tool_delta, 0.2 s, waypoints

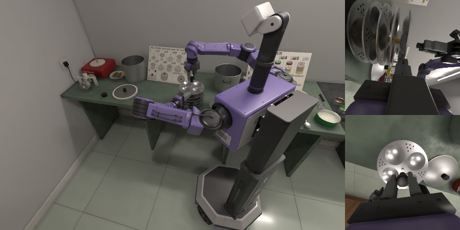R 94 650 1044, 0 100 0, 97 0 26, 30. L 66 724 955, 67 0 74, 0 -100 0, 3. Base. Camera 871, -4 69 72, 100 6 0

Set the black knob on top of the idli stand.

R500501527500500500470 L500494501500500500497 B500500500
